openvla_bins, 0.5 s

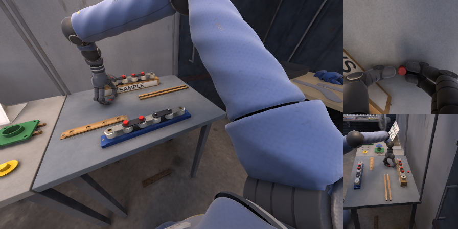R -369 -82 692, 0 77 64, -23 62 -75, 22, tips 0 -23 159, 15 21 160, -15 21 160. Base. Camera 383, 0 -77 -64

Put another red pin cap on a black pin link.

128 129 128 128 128 128 22 128 131 128 128 124 128 128 124 128 128 128 128
